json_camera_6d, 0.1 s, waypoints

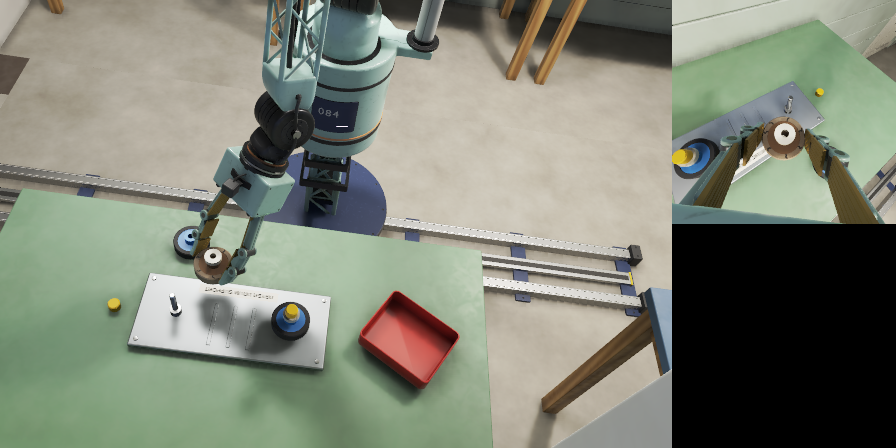R -245 72 1205, -46 76 46, -70 -63 35, 79. Camera 1171, 11 -57 -82
{"arm": {"position": [-0.245, 0.072, 1.205], "rotation": [-0.552, 0.163, -0.818, -0.698, -0.627, 0.346], "gripper": 0.079}}

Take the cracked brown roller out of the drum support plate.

{"arm": {"position": [-0.224, 0.063, 1.231], "rotation": [-0.594, 0.143, -0.791, -0.654, -0.658, 0.373], "gripper": 0.069}}
